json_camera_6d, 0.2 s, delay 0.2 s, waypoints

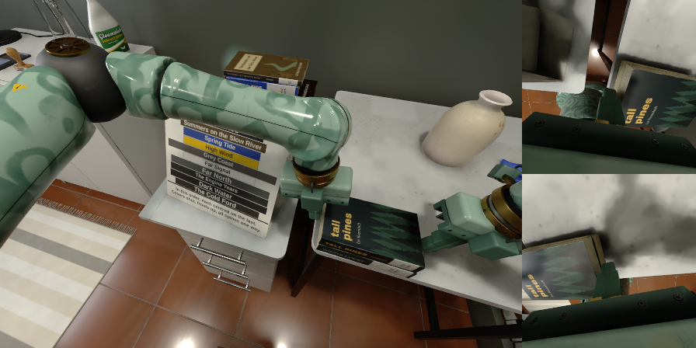R 310 128 391, -19 56 80, 94 35 -3, 0. L 109 77 433, 18 66 73, 94 12 -33, 0. Base. Head 9 52. Camera 1186, 0 -62 -78
{"right": {"position": [0.310, 0.128, 0.391], "rotation": [0.301, -0.747, 0.593, 0.935, 0.352, -0.031], "gripper": 0.000}, "left": {"position": [0.109, 0.077, 0.433], "rotation": [0.300, -0.746, 0.595, 0.937, 0.115, -0.329], "gripper": 0.000}, "base": [0.000, 0.000, 0.000], "head": [0.150, 0.900]}

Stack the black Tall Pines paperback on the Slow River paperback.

{"right": {"position": [0.295, 0.126, 0.396], "rotation": [0.293, -0.751, 0.591, 0.938, 0.346, -0.026], "gripper": 0.000}, "left": {"position": [0.123, 0.084, 0.432], "rotation": [0.291, -0.750, 0.593, 0.940, 0.108, -0.324], "gripper": 0.000}, "base": [0.000, 0.000, 0.001], "head": [0.141, 0.899]}
